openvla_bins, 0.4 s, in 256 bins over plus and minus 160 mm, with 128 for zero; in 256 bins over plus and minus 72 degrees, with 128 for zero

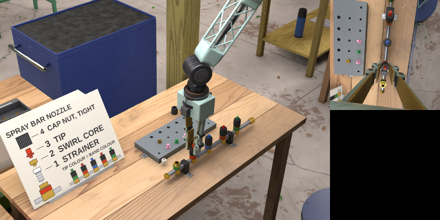R 110 140 1808, 0 82 57, 66 43 -62, 28. Base. Camera 1248, 0 -82 -57

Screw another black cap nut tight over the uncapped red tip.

128 128 128 128 144 139 30 128 128 128
